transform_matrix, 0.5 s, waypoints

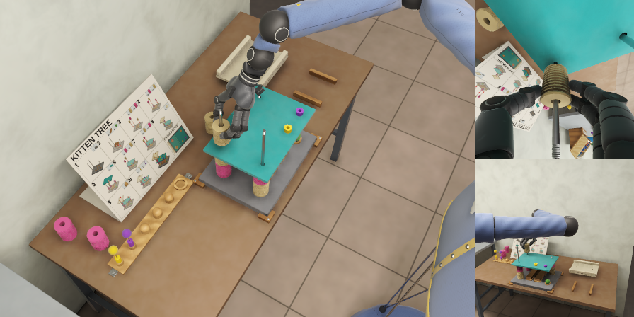R 831 -276 284, 30 40 -86, -77 64 3, 46, tips 0 -34 176, 15 34 177, -15 35 178. Base. Camera 425 588 1501, 22 -52 -83, -93 -37 -1
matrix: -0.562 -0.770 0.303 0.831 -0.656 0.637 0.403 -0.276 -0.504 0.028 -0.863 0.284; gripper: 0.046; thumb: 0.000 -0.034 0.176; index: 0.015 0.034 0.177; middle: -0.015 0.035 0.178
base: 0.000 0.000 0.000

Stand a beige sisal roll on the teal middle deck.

matrix: -0.559 -0.769 0.309 0.832 -0.655 0.639 0.404 -0.276 -0.508 0.023 -0.861 0.254; gripper: 0.051; thumb: 0.000 -0.037 0.176; index: 0.015 0.037 0.177; middle: -0.015 0.038 0.178
